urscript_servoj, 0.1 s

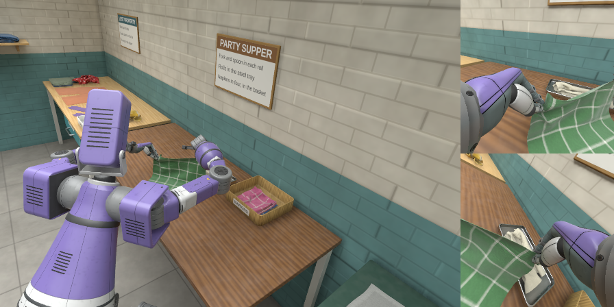R joints 122 35 -84 79 54 -58 45, 723 -152 162, 22 -1 -98, 97 10 21, 0, tips 13 42 124, 22 51 126, 4 49 125, -13 47 121. L joints 107 44 -77 73 97 -26 27, 716 136 123, 16 -67 -72, -98 0 -22, 0, tips 14 -37 124, 21 -47 124, 3 -47 125, -12 -47 121. Torso joints 341. Base. Camera -585 -604 937, 86 20 -46, 26 -96 7
servoj([2.1222, 0.6195, -1.4640, 1.3750, 0.9406, -1.0194, 0.7929]) # right
rq_move(255) # right
set_thumb([0.013, 0.042, 0.124]) # right
set_index([0.022, 0.051, 0.126]) # right
set_middle([0.004, 0.049, 0.125]) # right
set_ring([-0.013, 0.047, 0.121]) # right
servoj([1.8642, 0.7671, -1.3487, 1.2769, 1.6896, -0.4612, 0.4688]) # left
rq_move(255) # left
set_thumb([0.014, -0.037, 0.124]) # left
set_index([0.021, -0.047, 0.124]) # left
set_middle([0.003, -0.047, 0.125]) # left
set_ring([-0.012, -0.047, 0.121]) # left
set_torso([0.341])
set_base([0.000, 0.000, 0.0000])

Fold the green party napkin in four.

servoj([2.1070, 0.7024, -1.4947, 1.5353, 0.8470, -1.0104, 0.9131]) # right
set_thumb([0.018, 0.063, 0.115]) # right
set_index([0.019, 0.035, 0.119]) # right
set_middle([0.005, 0.043, 0.122]) # right
servoj([1.8440, 0.7953, -1.3861, 1.3429, 1.6146, -0.3674, 0.5222]) # left
set_thumb([0.016, -0.049, 0.121]) # left
set_index([0.020, -0.041, 0.122]) # left
set_middle([0.004, -0.044, 0.123]) # left
